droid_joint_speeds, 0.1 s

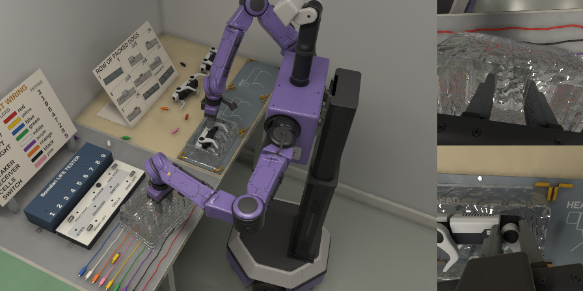R joints 139 3 39 120 -41 -42 83, 379 -42 72, 5 0 -100, 5 -100 0, 27. L joints 101 90 75 114 -59 -104 35, 416 424 95, 0 0 -100, 38 92 0, 41. Torso joints 721. Base. Camera -1 1267 1411, 17 -66 -74, -96 -27 2

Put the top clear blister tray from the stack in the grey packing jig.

[0.02, -0.03, -0.01, -0.01, 0.04, 0.01, 0.05, 0.82, 0.00, 0.00, 0.00, 0.00, 0.00, 0.00, 0.00, 0.66, 0.000, 0.000, 0.000, 0.00]
